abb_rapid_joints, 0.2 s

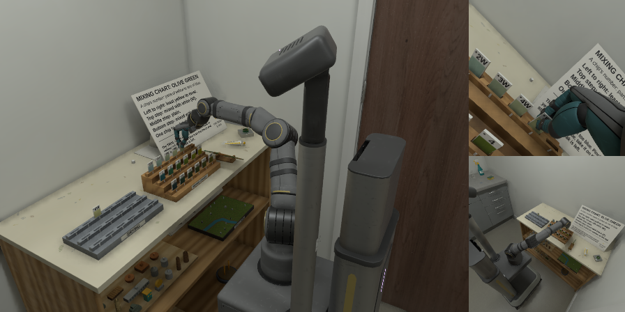R joints 70 42 67 72 -30 45 -10, 587 -217 902, 13 2 -99, 99 -3 13, 0, tips 13 35 104, 18 43 106, 3 44 105. Torso joints 348. Base. Camera -280 794 1535, 47 -75 -46, -86 -51 -3
MoveAbsJ [70.0,42.0,67.0,72.3,-29.7,44.7,-10.2], vmax, fine, tool0;
g_MoveTo 0.0;
Set_thumb [13.0,35.1,103.9];
Set_index [18.2,43.1,105.7];
Set_middle [3.4,44.4,104.7];
Set_torso [347.7];
Set_base [0.0,0.0,0.0];

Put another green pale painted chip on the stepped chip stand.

g_MoveTo 0.2;
Set_thumb [17.9,67.4,84.8];
Set_index [14.8,18.7,92.1];
Set_middle [4.3,33.3,98.4];
